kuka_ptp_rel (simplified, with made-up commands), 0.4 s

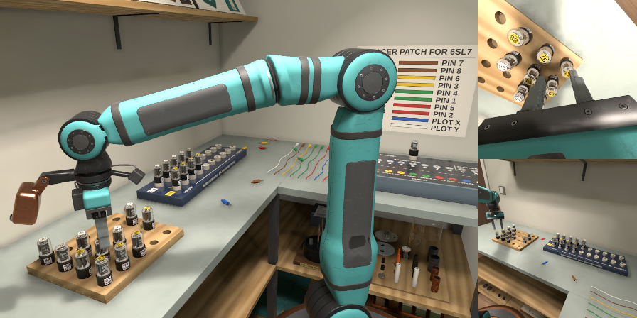R joints -15 -4 108 -1 76 -15, 589 135 122, 0 -1 -100, -49 87 -1, 42. Base. Camera 227 745 514, 11 -94 -33, -99 -11 -2

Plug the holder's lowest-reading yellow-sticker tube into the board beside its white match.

PTP_REL {A1 -1.06, A2 0.35, A3 -0.15, A4 -0.03, A5 -0.21, A6 1.63}
